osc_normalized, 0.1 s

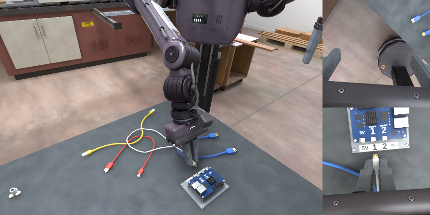R 654 54 39, 21 28 -94, 79 -61 0, 10. L 523 326 316, 0 0 -100, 0 -100 0, 110. Camera 1029 74 480, -78 -23 -58, -30 95 1

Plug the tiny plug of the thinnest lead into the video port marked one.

[0.010, 0.010, -0.002, -0.001, 0.001, 0.007, 1.00, 0.000, 0.000, 0.000, 0.000, 0.000, 0.000, -1.00]
